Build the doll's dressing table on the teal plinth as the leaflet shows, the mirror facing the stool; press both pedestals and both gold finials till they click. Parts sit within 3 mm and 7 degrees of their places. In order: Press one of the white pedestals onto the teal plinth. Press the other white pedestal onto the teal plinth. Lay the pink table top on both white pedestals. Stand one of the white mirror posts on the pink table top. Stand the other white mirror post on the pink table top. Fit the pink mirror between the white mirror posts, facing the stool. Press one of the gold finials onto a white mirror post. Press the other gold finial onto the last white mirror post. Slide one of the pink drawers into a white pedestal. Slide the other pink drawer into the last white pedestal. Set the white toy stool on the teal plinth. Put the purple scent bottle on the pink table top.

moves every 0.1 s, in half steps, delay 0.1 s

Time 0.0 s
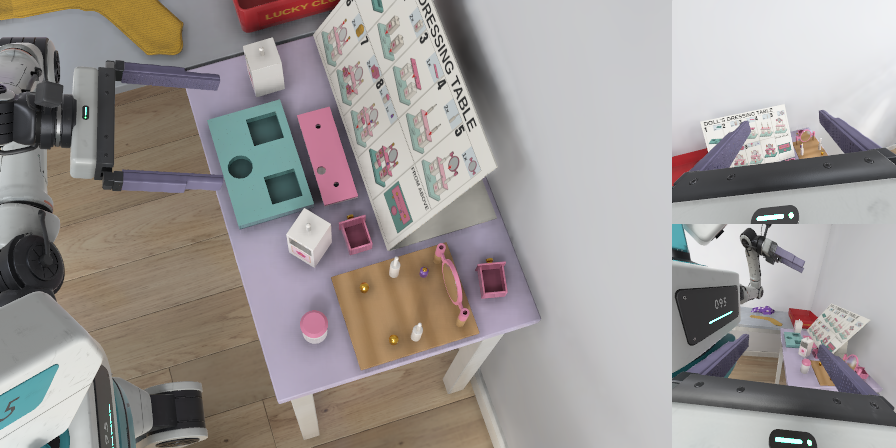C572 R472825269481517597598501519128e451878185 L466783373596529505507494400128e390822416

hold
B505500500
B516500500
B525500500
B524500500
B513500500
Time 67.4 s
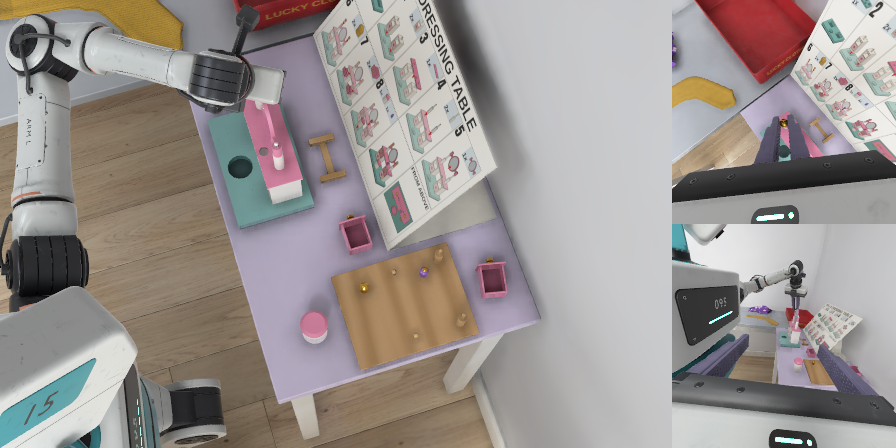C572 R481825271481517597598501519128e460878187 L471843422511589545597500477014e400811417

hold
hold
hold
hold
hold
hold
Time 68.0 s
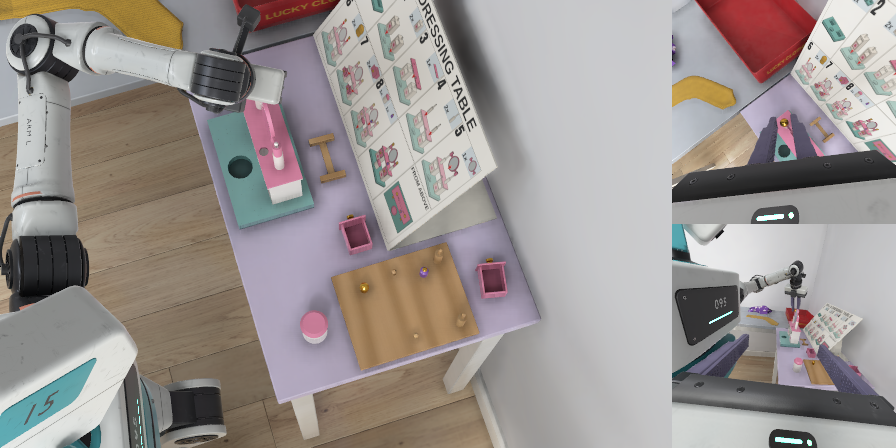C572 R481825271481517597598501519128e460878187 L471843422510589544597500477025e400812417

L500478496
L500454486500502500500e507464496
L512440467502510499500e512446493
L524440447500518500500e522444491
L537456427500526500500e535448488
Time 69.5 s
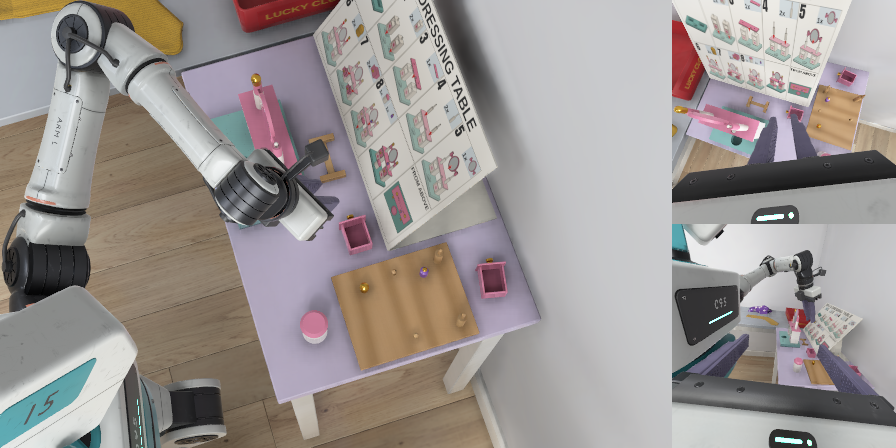C572 R481825271481517597598501519128e460878187 L498843371534589530565500424025e424784407

L528588447497530499500e536514494
L527590448498530501500
L528590450499530498500
L527586453499528498500
L523580457499526498500
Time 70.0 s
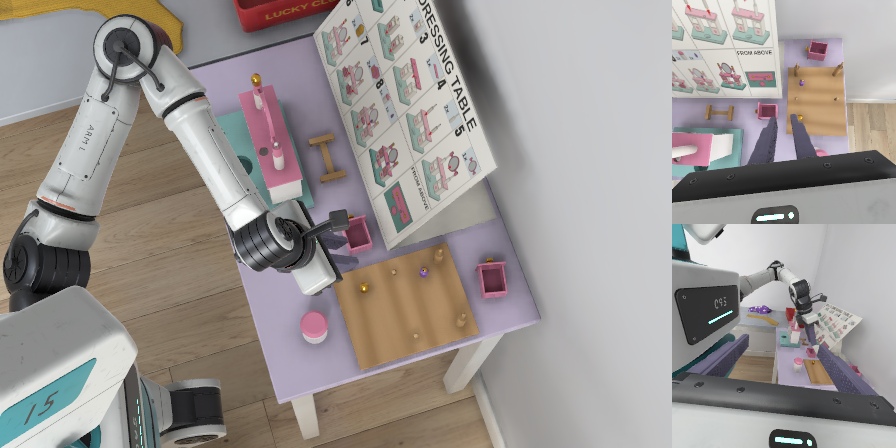C572 R481825271481517597598501519128e460878187 L506867357541589519542501409025e436789404

L518562465499520498500e533518489
L511542476497514499500e521510489
L505520490e508506497
L502506499
L500500500500502500500
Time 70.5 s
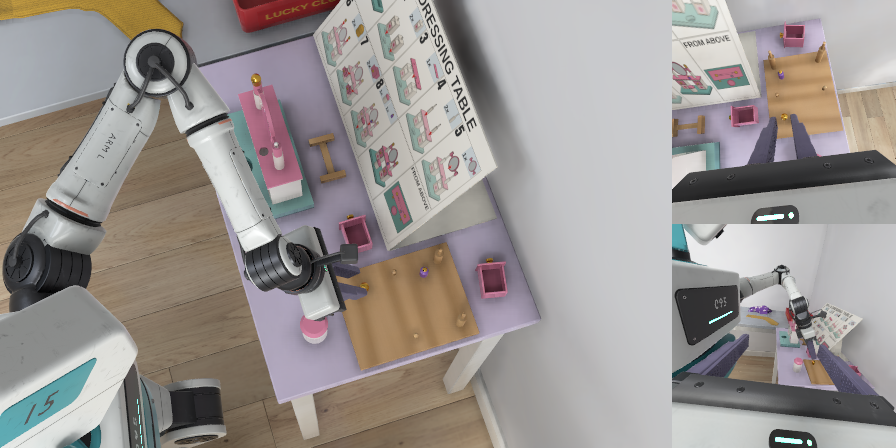C572 R481825271481517597598501519128e460878187 L509879350543589513530500405025e444793402

hold
hold
L509524504
L518544506e517532501
L518548506e518544503
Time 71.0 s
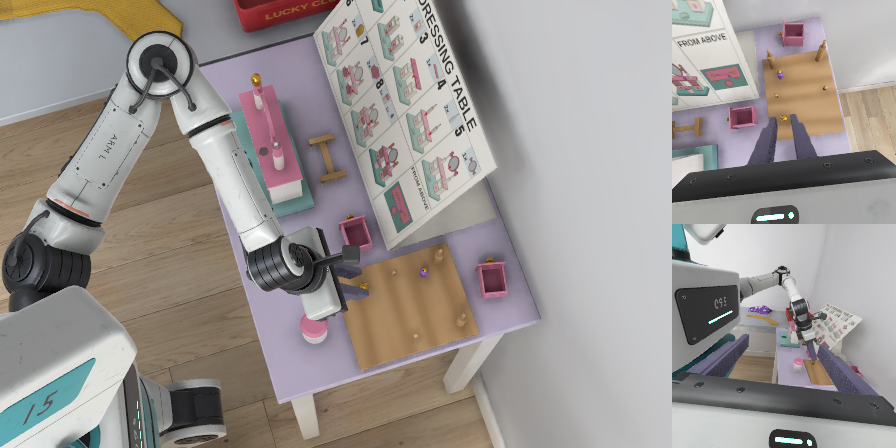C572 R481825271481517597598501519128e460878187 L510882350543589513529500404025e445794402

L515538505
L508522505
L503508501501500497500
hold
L499500498500500500500
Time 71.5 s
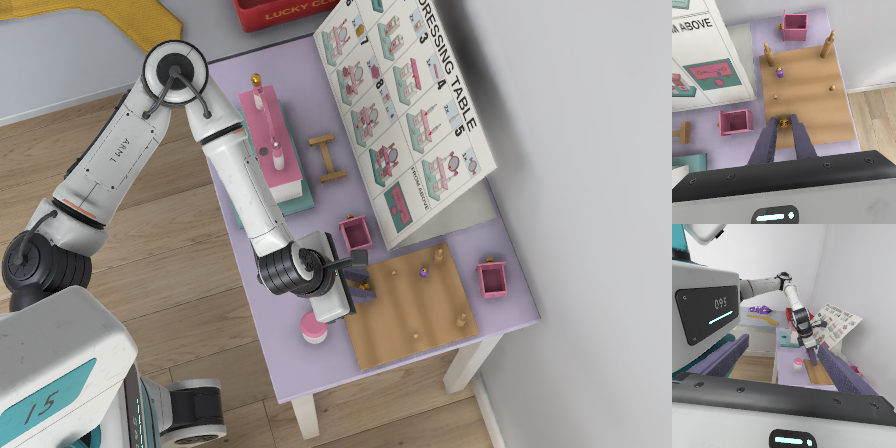C572 R481825271481517597598501519128e460878187 L513889351544589513529500404025e448800402

hold
hold
L500498500500500500475
hold
L500500500
hold
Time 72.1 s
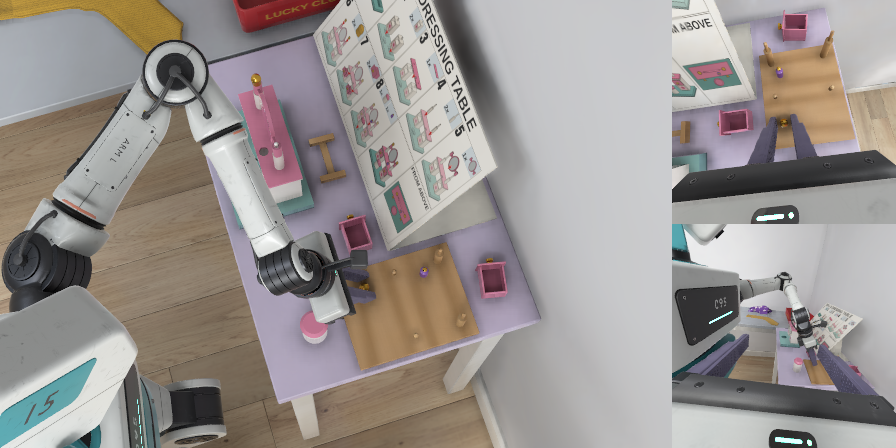C572 R481825271481517597598501519128e460878187 L513889351543589513529500404025e448800402

hold
hold
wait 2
L500488500
L500474500
L500458500
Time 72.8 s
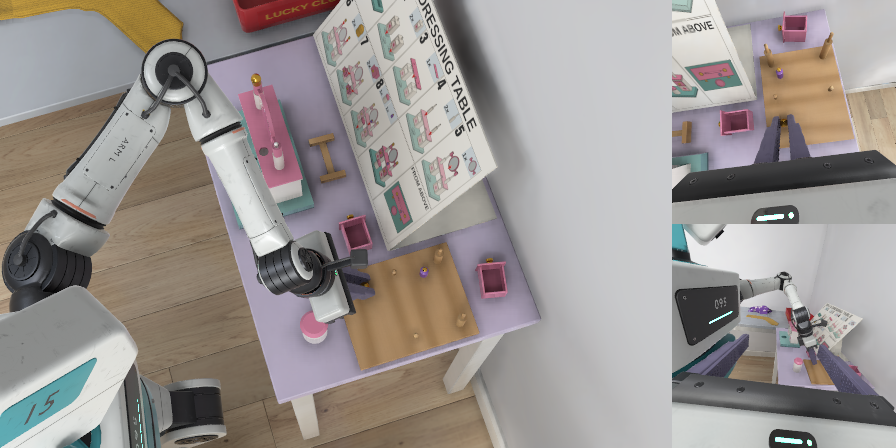C572 R481825271481517597598501519128e460878187 L513887351543589513529500404014e448800402

L498446504500498500500
L487438517500486500500
L478434533500472500500e473470505
L472430541500466500500e468468506
L468426543501464502500e468470506
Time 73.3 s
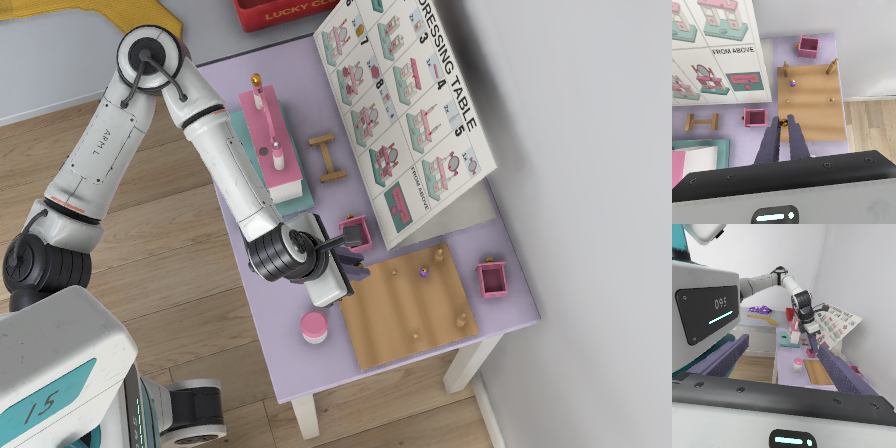C572 R481825271481517597598501519128e460878187 L510871356542589519542499409014e442794404

L467424546501460502500e470472505
L466426547501460502500e471474502
L464432548501462502500e470480505
L462438552501460502500e470482505
L459446556500460500500
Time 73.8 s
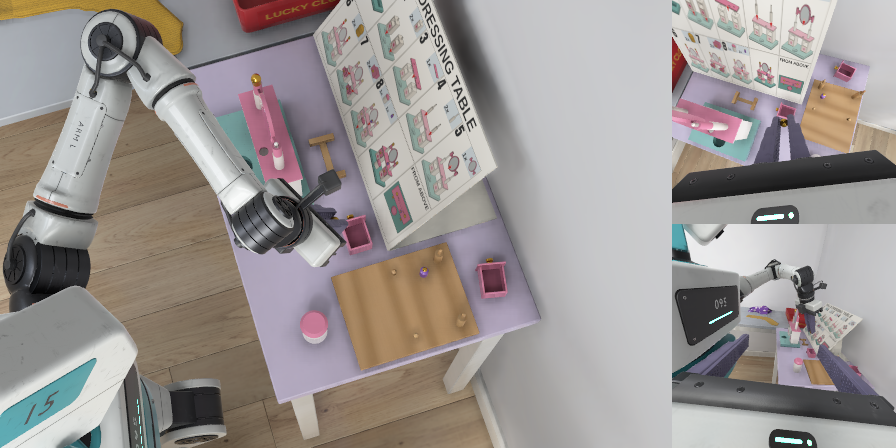C572 R481825271481517597598501519128e460878187 L500851369532589532571499430014e432788406

L456452558502462499500
L454460562503462501500
L450468564501460502500
L449480565501462502500
L449490565501466502500
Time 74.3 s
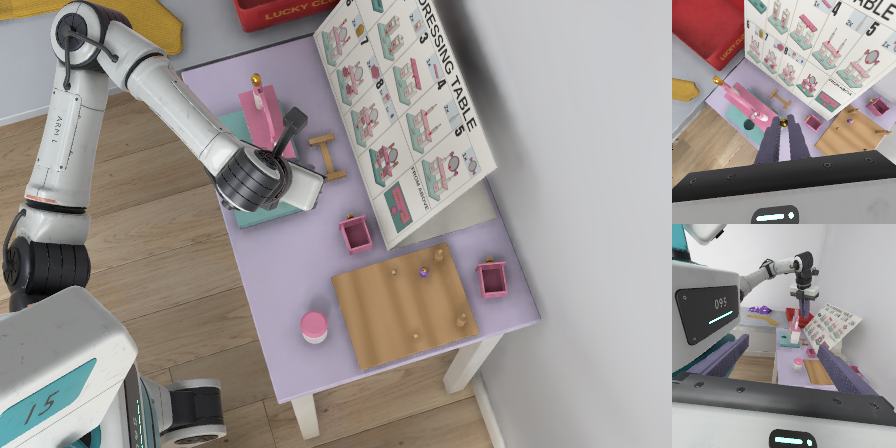C572 R481825271481517597598501519128e460878187 L487840385519589541592499460014e422788409

L460496553501472502500
L471500537501480502500
L486500518503490501500
hold
hold
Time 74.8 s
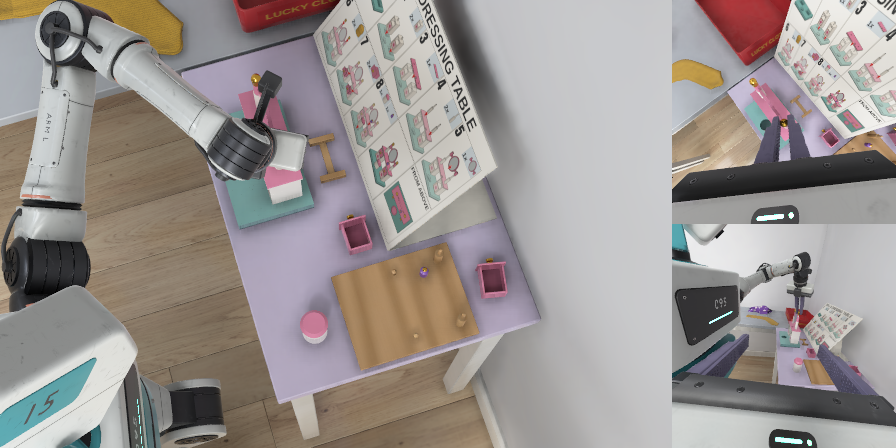C572 R481825271481517597598501519128e460878187 L479839395510589544597500478014e416794413

hold
L501506502
L503510501
L502512499e497498499
L500510500
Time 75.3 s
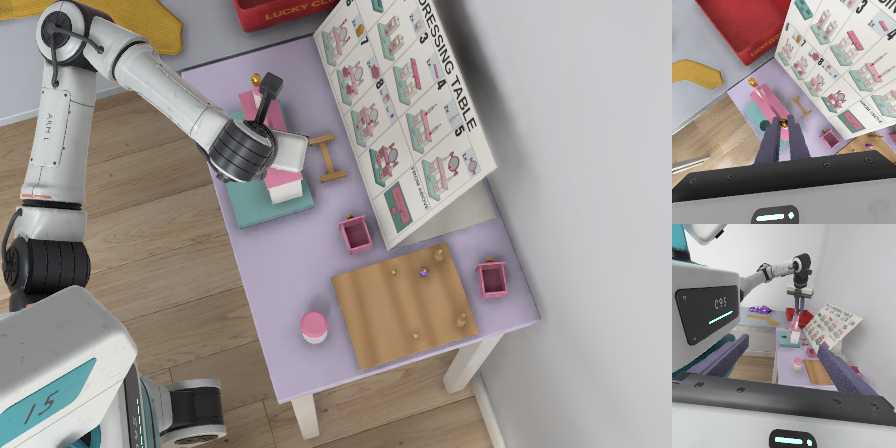C572 R481825271481517597598501519128e460878187 L480840395510589545597500478014e416794413

L500510500
L500512500
hold
L499504498498500501500
hold
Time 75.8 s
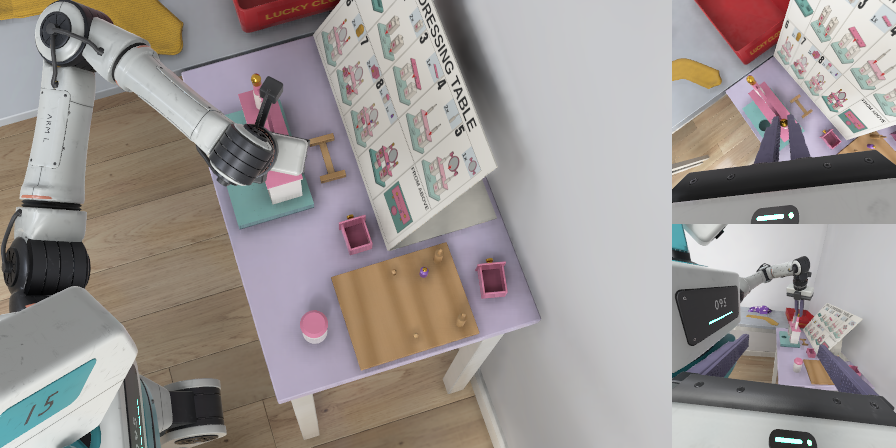C572 R481825271481517597598501519128e460878187 L479842395511589545597500478014e415794413

hold
L500510500
L500514500
L498520501
L499524503
hold
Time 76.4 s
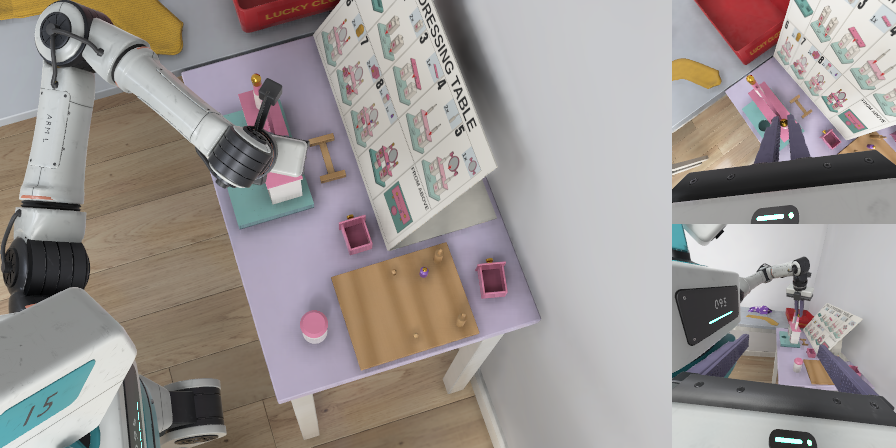C572 R481825270481517597598501519128e460878187 L479843395511588545597499478014e415794413

hold
L498514501
L498506501
hold
hold
hold
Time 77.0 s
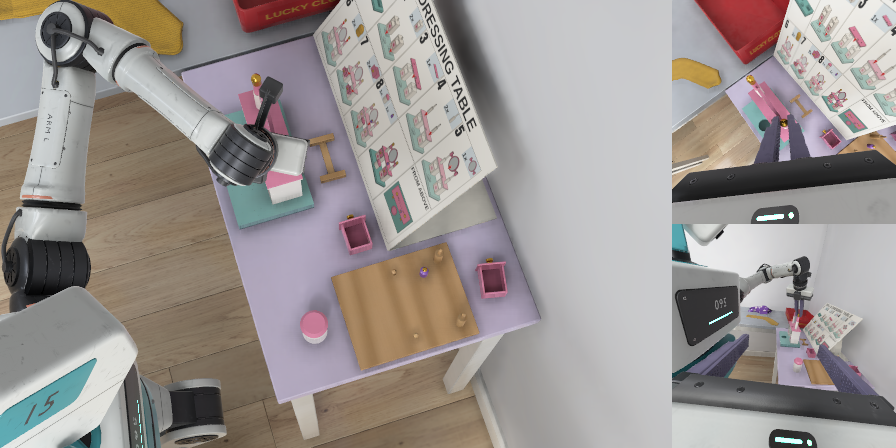C572 R481825271481517597598501519128e460879187 L479843395511589545597499478014e415795413

L500506500498500501511
hold
hold
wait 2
L500498500
hold
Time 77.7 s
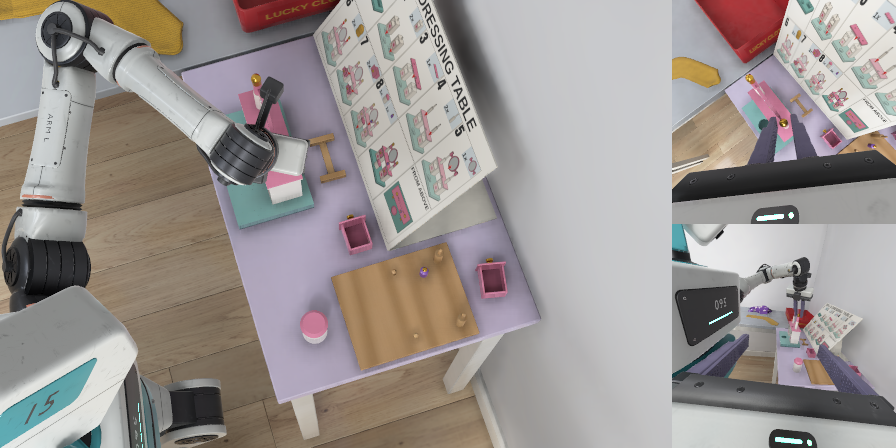C572 R481825271481517597598501519128e460878187 L479843395510589544597500478025e415795413

hold
hold
L499476494
L500456488500504500500
L513460487498516501500
L526478489497528502500
